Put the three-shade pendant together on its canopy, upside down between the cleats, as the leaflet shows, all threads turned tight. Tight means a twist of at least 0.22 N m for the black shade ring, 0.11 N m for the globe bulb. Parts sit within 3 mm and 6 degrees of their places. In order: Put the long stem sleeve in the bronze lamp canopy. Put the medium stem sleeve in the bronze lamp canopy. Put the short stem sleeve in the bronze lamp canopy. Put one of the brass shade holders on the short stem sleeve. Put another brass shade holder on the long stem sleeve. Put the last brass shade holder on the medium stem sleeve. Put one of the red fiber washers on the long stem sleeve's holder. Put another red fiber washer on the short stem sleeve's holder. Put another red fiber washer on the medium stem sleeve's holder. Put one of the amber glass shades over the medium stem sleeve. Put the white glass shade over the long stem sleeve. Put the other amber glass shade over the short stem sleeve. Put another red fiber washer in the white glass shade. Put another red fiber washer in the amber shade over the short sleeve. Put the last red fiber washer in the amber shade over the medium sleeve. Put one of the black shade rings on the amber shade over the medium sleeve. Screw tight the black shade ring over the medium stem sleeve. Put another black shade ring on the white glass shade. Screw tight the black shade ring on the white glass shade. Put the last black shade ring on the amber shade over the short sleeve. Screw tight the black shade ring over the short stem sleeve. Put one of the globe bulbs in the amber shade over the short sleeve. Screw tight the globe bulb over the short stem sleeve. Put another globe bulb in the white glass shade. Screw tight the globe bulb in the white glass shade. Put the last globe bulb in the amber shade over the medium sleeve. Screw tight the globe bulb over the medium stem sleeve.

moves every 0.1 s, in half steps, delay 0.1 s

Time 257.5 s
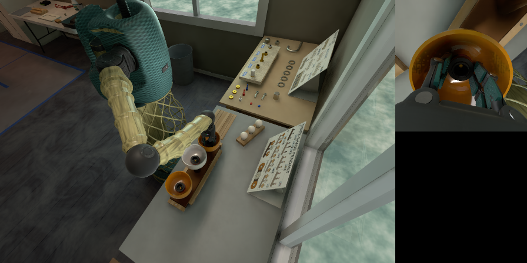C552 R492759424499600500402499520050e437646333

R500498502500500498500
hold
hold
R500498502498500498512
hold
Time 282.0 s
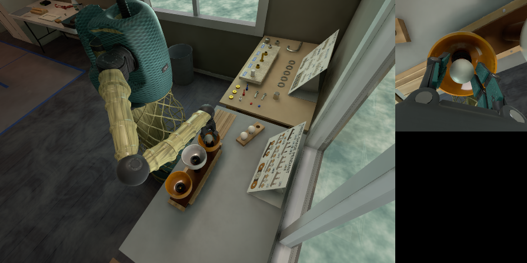C552 R492748424500600500408500460058e425657330

R500498502498394502500e518474502
R500498502500392502500
R502498500500394500500e516468502
R500500500498394500500e516470502
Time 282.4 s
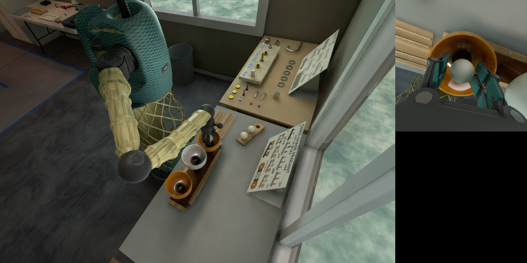C552 R492747424500600500464500407058e429650330

R500500502498394502500e518472502
R502498500498394502500
R502498500500394502500e518468504
R500498502500394502500
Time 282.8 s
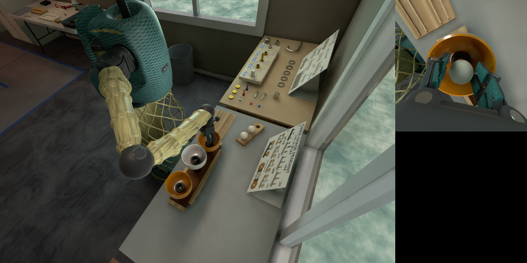C552 R492747424500600499541499409058e433644331

R498500502500394500500e519468508
R500498500498396500500e518468506
R500500500498396500500e521470510
R500500500500394502500e521466508
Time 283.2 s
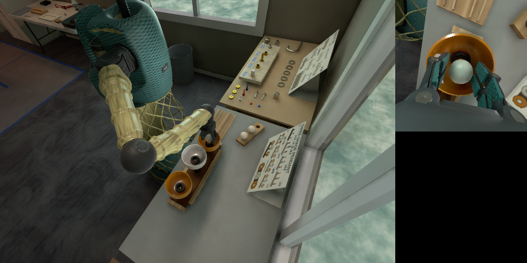C552 R492747424501600499593499464058e437637332

R500498500500394502500e523464512
R500498502498396500500e521466510
R502498502498394500500e525462513
R500500500500394502500e523460512
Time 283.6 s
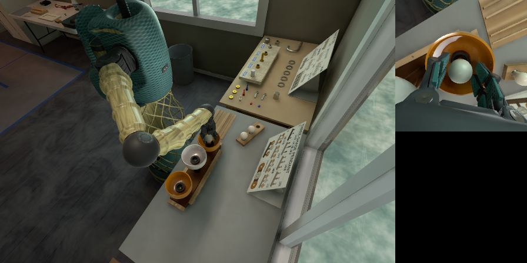C552 R492747424501600499591500542058e441629334

R500500500500394502500e523462514
R502498500500398500500e521464514
R500500502498414500500
R498498502498436500500e517474512
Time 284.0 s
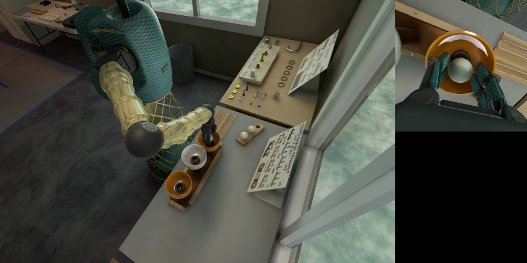C552 R493747424501600500537500593058e446621337

R500498500500464500500
R500500500500488502483
hold
R500500502500502500500
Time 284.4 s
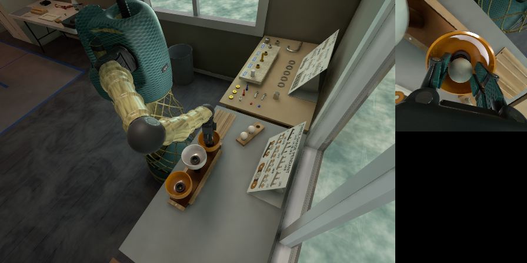C552 R492747424500600499515501599046e449617339

hold
R500500504500508500500
R500500504502546500493e487522491
R500502504502588500504e476538481
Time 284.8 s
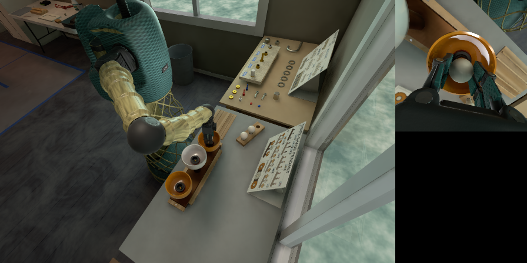C552 R492747424500600499521501598045e449617339

R500502504502608498500e470546479
R500502504502612498500
R502502504502610498500e475540485
R502502504502606498500e470546483
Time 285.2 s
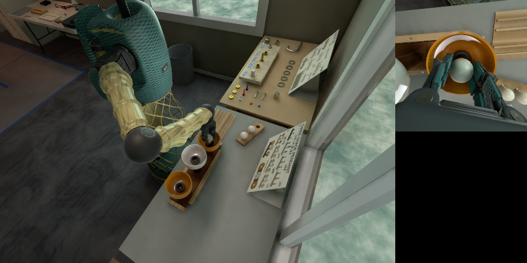C552 R492747424499600499583501555045e444625335

R502502504502608496500
R502502504502606496500e475540489
R502500504500606498500e477540490
R502500504500608498500
